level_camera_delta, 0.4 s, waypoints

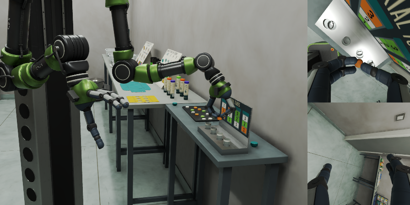R -106 254 731, 65 54 -54, 42 -84 -34, 126, tips 0 -75 146, 12 74 147, -12 74 147. L 280 372 1181, 5 100 -5, 80 -7 -60, 7, tips 0 12 129, 12 -12 131, -12 -12 131. Base. Camera 484, 1 26 97, 100 -3 0

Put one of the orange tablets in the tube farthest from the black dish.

Ri500500500m500500500 L508529421500500500493t500497499i500502499m500501499 B500500500
